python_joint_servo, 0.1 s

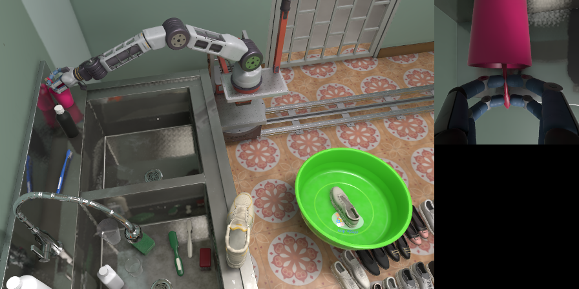R joints 79 52 56 -80 20 -5, 409 -949 1037, -17 -92 -34, 99 -17 -3, 2, tips 19 -10 130, 18 8 130, -18 12 130, -18 -11 130. Torso joints 292. Base. Camera 1707 -375 2147, -59 8 -80, 17 99 -2
arm.servo_j([1.382, 0.912, 0.970, -1.400, 0.353, -0.084])
arm.gripper.move(0.002)
arm.move_thumb(0.019, -0.010, 0.130)
arm.move_index(0.018, 0.008, 0.130)
arm.move_middle(-0.018, 0.012, 0.130)
arm.move_ring(-0.018, -0.011, 0.130)
torso.move(0.292)
base.move(0.000, 0.000, 0.000)

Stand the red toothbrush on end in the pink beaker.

arm.servo_j([1.382, 0.911, 0.973, -1.404, 0.352, -0.080])
arm.gripper.move(0.000)
